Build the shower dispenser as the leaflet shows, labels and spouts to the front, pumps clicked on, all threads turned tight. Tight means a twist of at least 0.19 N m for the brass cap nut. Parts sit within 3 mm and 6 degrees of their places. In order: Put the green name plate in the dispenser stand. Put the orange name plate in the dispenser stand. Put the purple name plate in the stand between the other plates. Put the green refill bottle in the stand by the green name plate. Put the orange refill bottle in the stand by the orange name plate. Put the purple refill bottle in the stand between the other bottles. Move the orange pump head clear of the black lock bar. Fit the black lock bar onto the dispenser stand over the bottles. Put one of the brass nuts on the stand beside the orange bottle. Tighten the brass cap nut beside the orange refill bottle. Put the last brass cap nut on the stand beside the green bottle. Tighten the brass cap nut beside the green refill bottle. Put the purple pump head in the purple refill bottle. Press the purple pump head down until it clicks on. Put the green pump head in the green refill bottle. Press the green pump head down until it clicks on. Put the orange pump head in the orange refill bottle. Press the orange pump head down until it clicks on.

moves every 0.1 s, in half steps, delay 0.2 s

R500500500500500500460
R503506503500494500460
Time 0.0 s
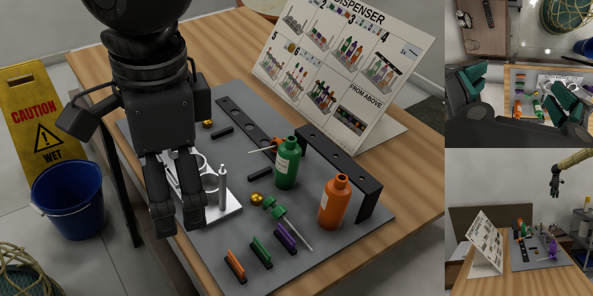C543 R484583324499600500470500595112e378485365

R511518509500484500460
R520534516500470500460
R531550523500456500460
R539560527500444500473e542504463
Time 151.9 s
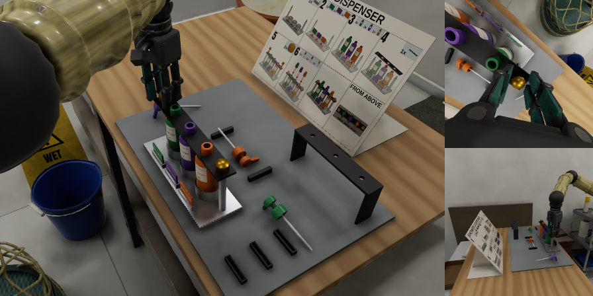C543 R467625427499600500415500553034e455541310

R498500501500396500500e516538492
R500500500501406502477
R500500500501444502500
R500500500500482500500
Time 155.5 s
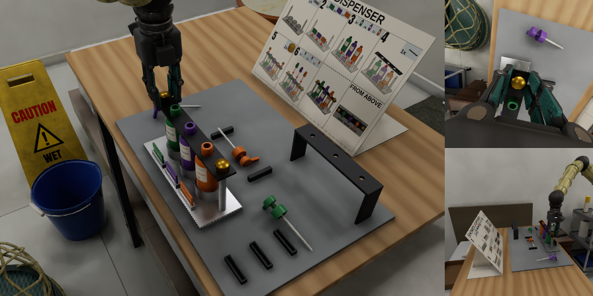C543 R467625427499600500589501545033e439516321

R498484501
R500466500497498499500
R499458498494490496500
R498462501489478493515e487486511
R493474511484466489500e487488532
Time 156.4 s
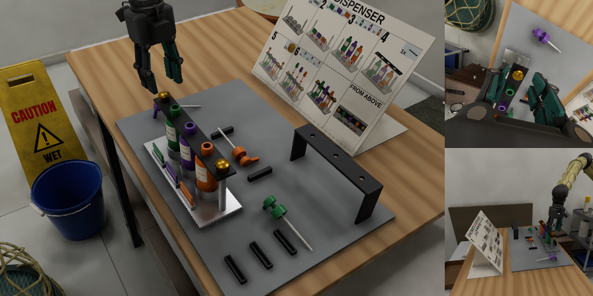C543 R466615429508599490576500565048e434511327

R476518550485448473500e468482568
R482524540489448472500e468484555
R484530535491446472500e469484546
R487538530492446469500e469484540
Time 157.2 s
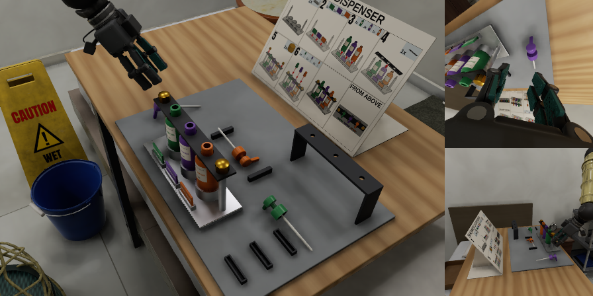C543 R458627447557582496505501600048e421505354

R497556505505460477500e516518516
R497544503506470485500e523522507
R498528501505480490500e521518499
R500512500e512510498
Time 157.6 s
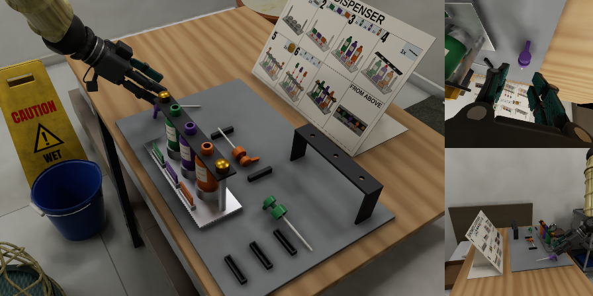C543 R457639450569570520471501596048e421507360

Re506504498
R500500500500500500500
hold
R502502499
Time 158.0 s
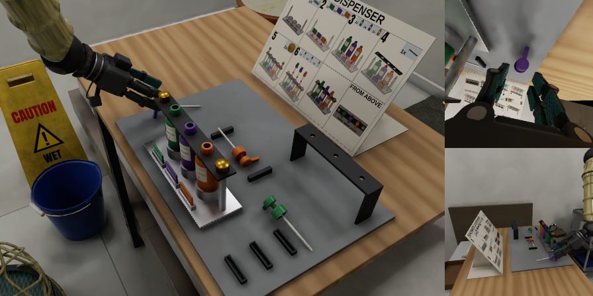C543 R457643450570566528462500593048e424509361

R514510504
R526518508503500501500
R532524513
R532526513
R522522510
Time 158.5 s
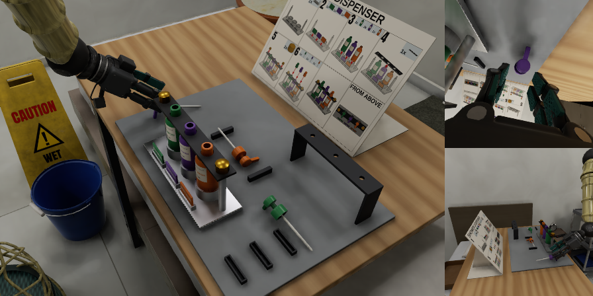C543 R459645451570566529462500593048e426511361

R515514506
R507506502
hold
hold
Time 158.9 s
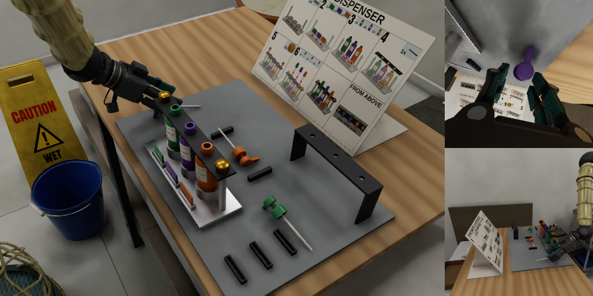C543 R465649453569566529462499593048e430516363

R498498501500500500460
R500498500500500500460
R500500500500500500460
R500500500500500500468
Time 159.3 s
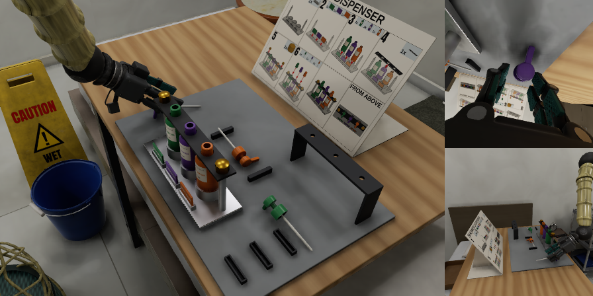C543 R465649453569566529462499593042e430516363

hold
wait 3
R500484500
R500464500499500503500
R498444501494498513500
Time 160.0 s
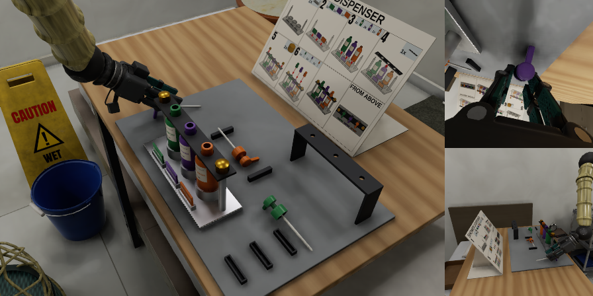C543 R465649453569566529462499593029e430516363

R497436499490498522500
R499432498487496530500
R502432493486496534500
R506436485486496534500e515490424
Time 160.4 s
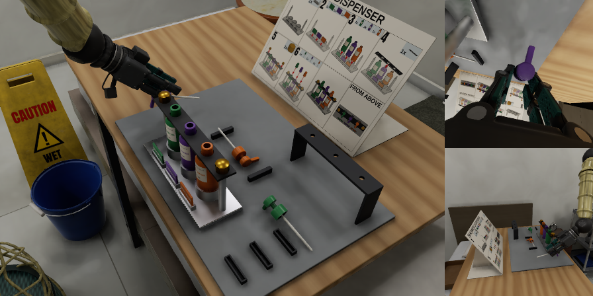C543 R465639453563572527461500592029e424508357

R512440473486496534500e547516406
R520446458486496534500e560534400
R524446446484496535500e558542401
R529446434483496533500e551544405
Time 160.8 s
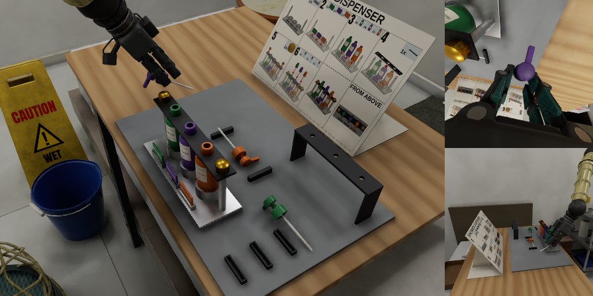C543 R466625450543588520459500591029e425504341

R534446425483494533500e543542414
R536454425483496533500e536538431
R533458428482496533500e530536450
R531460429481496532500e523532463
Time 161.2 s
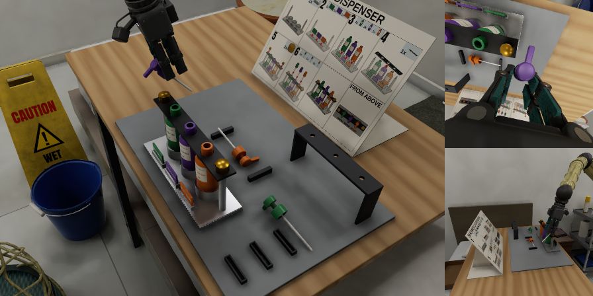C543 R472613437520597511455499589029e435513321

R532458426481496532500e520528470
R537456420481496532500e517524475
R537458420481496532500e517522482
R532470430480496530500e517524494
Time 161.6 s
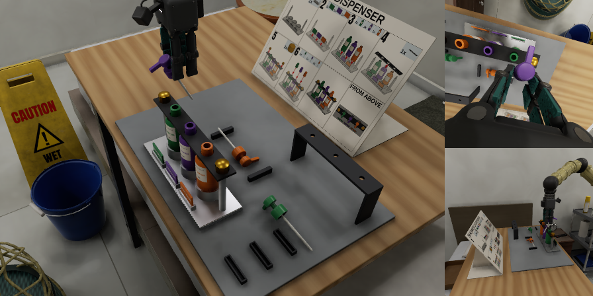C543 R479603421496600499453499588029e441519311

R525482443480496530500e520526510
R517496463482496527500
R508506480483496525500
R501514491488498515500
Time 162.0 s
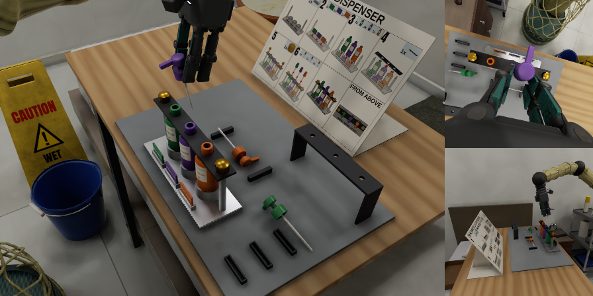C543 R486596406475596487450499587029e444524309

R501514496494500506500
R499514498497500503500
R500514500
R501510502
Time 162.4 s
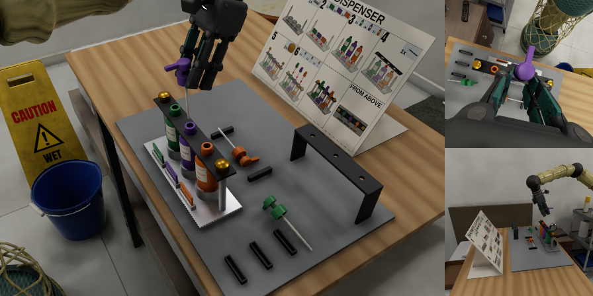C543 R487598404464591479449500586029e447528313

hold
hold
R500502500502500499500
R502506499503500497500
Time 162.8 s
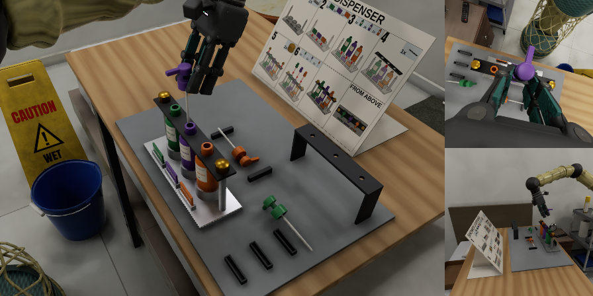C543 R487600404463590478449500586029e448528314

R501508497
R499510498
R500522500
R501534502e512518498
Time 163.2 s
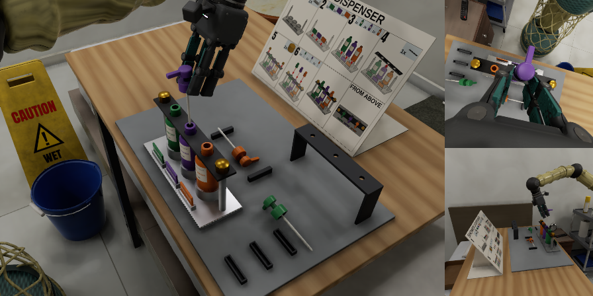C543 R487601403464591480449499586029e448529313

R500544500
R500548500
R498540501
R499530503
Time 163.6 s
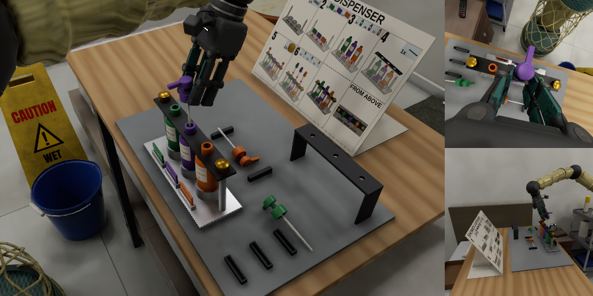C543 R487608403464591479449499586029e450531312

R500524500
R500526500
R500530500e509516497
R500532500
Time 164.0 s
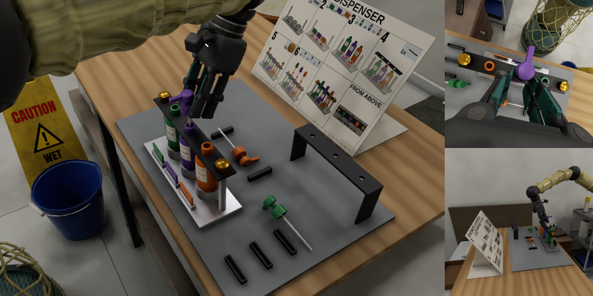C543 R487615403464591479449499586029e451533313

R499538498
R499532498
R499522498
R500514500
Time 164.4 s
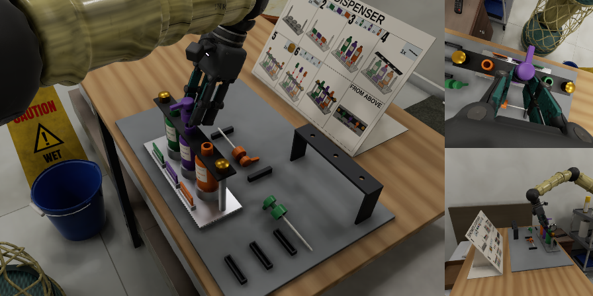C543 R487619403464591479449499586029e452536313

hold
hold
R500510500502500499510
hold
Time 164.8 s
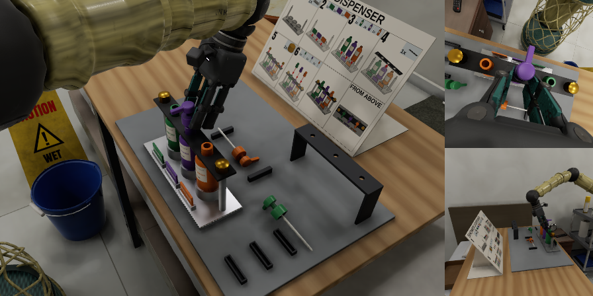C543 R487621403464591479449499586029e453536313

hold
hold
R498486501
R500470500
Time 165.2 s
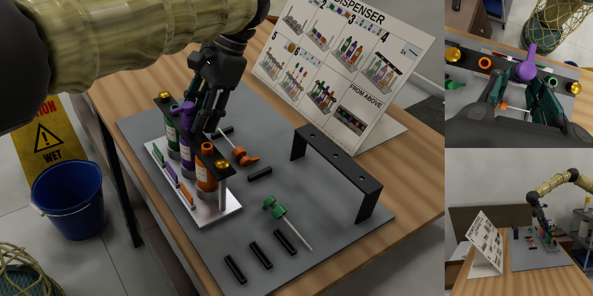C543 R487623403463591480449499586039e453537313

R497462499502500493500
R492464496509500482500e480472465
R485468494515500474500
R485468492518500471500
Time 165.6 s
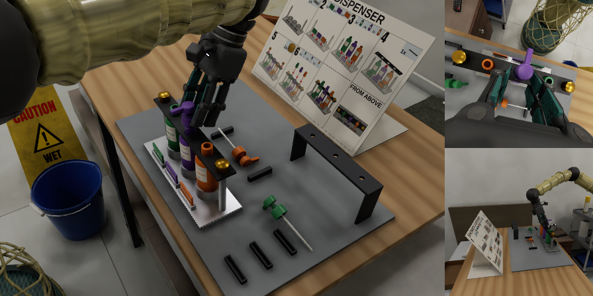C543 R487618403465592480449499586039e451534312

R485468494517500469500
R485470494516500472500
R488474496513500477500e471478451
R492482496511500484500
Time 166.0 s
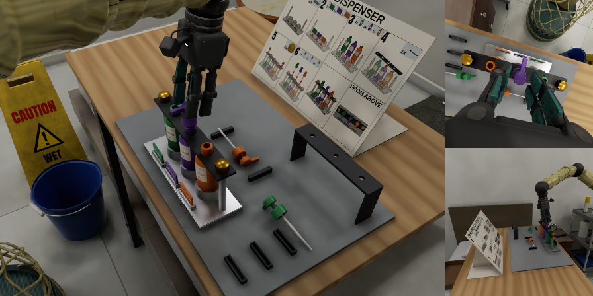C543 R484611402486599492449500586039e444526300

R496490499507500489500
hold
hold
R500500500
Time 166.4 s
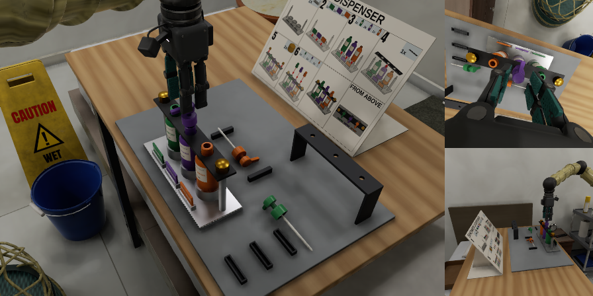C543 R482607401499600500449500586039e439522292

hold
hold
R500498500500500500461
hold
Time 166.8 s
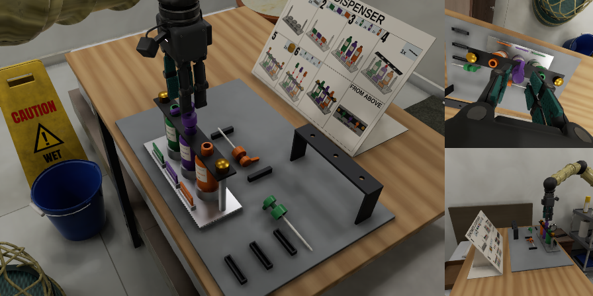C543 R482607401500600500449500586039e439522292

R500500500
hold
hold
R501504502
